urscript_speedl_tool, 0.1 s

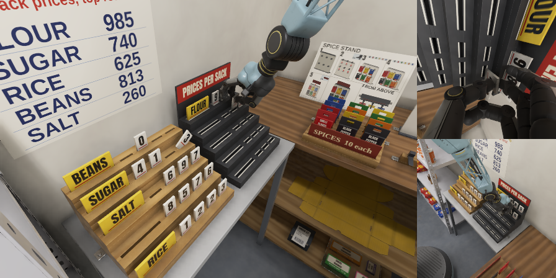R 117 381 736, -32 83 47, -72 -53 45, 0, tips 0 4 167, 30 50 178, 0 28 179, -30 -25 119. Camera 1364, 0 61 80, 100 -1 0

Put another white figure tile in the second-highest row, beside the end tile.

speedl(in_tool([0.005, 0.008, 0.006, 0.16, -0.02, -0.02]), a=5)
rq_move(254)
set_thumb([0.000, 0.000, 0.000])
set_index([0.000, 0.000, 0.000])
set_middle([0.000, 0.000, 0.000])
set_ring([0.000, 0.000, 0.000])
